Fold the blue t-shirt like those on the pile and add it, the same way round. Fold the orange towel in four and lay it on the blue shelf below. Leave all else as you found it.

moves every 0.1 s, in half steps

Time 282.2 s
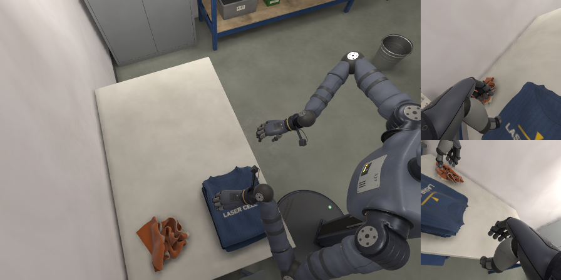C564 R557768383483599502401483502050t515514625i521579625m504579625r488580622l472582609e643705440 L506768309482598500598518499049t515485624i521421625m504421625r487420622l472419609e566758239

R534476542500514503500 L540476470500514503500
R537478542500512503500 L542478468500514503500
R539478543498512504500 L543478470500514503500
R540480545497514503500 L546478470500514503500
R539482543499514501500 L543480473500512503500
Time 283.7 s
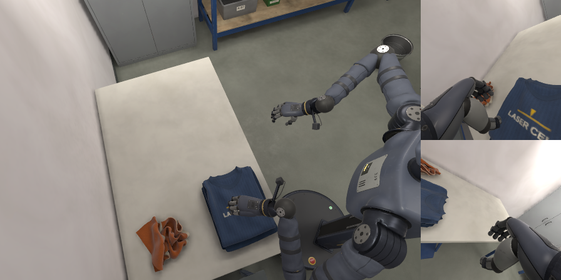C564 R575761402480598505405480522050t515514625i521579625m504579625r488580622l472582609e672701442 L521761304479598505595522478049t515485624i521421625m504421625r487420622l472419609e569754225

B500500449
B500500440
B500500434
B500500429
L500500500 B500500425
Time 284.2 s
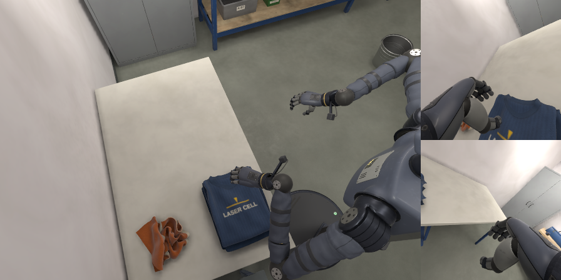C564 R600760418482598509412480544050t515514625i521579625m504579625r488580622l472582609e704701434 L525761335481598510587522456049t515485624i521421625m504421625r487420622l472419609e553754247

R503500500 L501500501 B500500424
B500500424
B500500425
B500500429
B500500435
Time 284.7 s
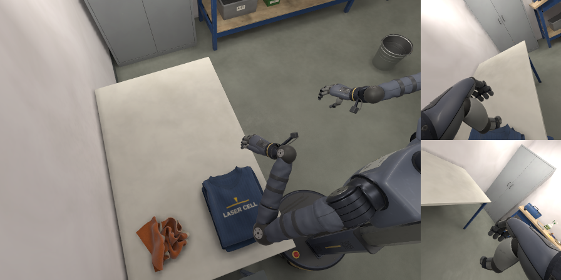C564 R636761428485598514429479567050t515514625i521579625m504579625r488580622l472582609e739701415 L540761371484598515571522433049t515485624i521421625m504421625r487420622l472419609e541754278

B500500443
R497500500 L499500499 B500500452
B500500462
B500500473
L497500497 B500500484
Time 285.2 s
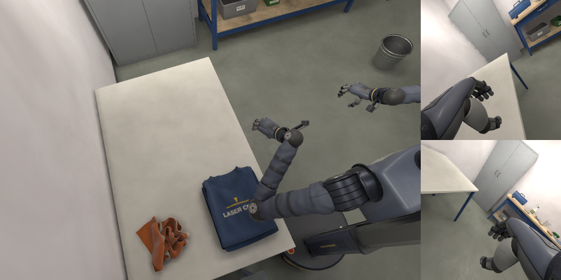C564 R657761430487598516441479578050t515514625i521579625m504579625r488580622l472582609e757701399 L553761389487598517559522422049t515485624i521421625m504421625r487420622l472419609e539754298

R496500498 B502500495
B511500500
B526500501
L496502507 B540500501
R497506514 B550500501
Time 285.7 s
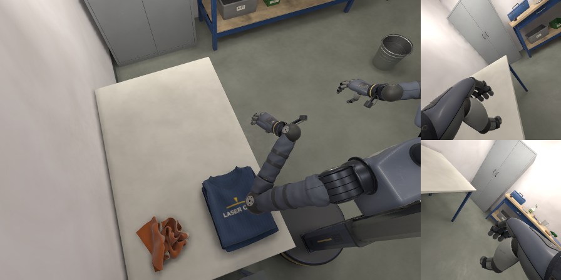C564 R655760438487598517442479578050t515514625i521579625m504579625r488580622l472582609e754702408 L551760398487597518558522422049t515485624i521421625m504421625r487420622l472419609e535754308

B556500500
B558500500
B555500500
B548500500
B538500500
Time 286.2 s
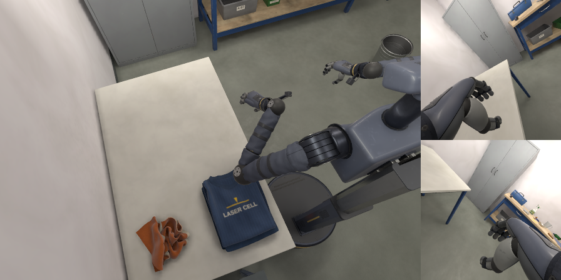C564 R644761468488598516442480579050t515514625i521579625m504579625r488580622l472582609e744701436 L540761428487598517558521422049t515485624i521421625m504421625r487420622l472419609e525754336

B525500500
B511500501
B503500504
B502500509
B506500516
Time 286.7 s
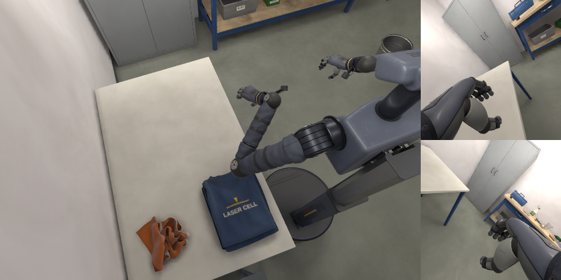C564 R640760473487598516441479578050t515514625i521579625m504579625r488580622l472582609e740701444 L537760432487598517559522422049t515485624i521421625m504421625r487420622l472419609e523754341

B510500524
B513500530
R496502504 B516501536
L499500496 B519501542
R499498496 B521501548
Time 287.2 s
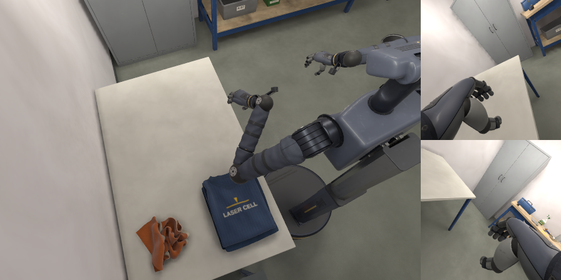C564 R621761480485598514432479570050t515514625i521579625m504579625r488580622l472582609e724701463 L524761427485598515568522430049t515485624i521421625m504421625r487420622l472419609e521754334

B523501552
B525501558
B527502563
R497500500 B529502568
L497500497 B531502570
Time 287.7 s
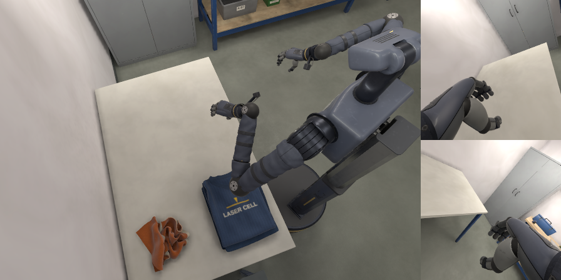C564 R584761485483598511417480552050t515514625i521579625m504579625r488580622l472582609e689702492 L502761411482598511582522448049t515485624i521421625m504421625r487420622l472419609e521754320

B532502573
B533503577
B534503579
B535503580
B536503581
